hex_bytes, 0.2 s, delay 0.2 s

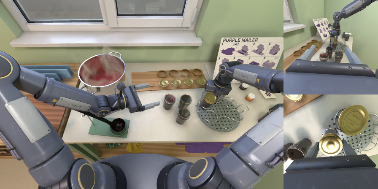R 394 651 441, 0 100 0, 97 0 -23, 73. L 46 502 357, 92 15 36, 36 0 -93, 97. Base. Head 0 54. Camera 756, 0 82 58, 100 0 0

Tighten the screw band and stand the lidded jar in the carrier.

7FF8008058008008006C98008008008008008001F1800800800800800
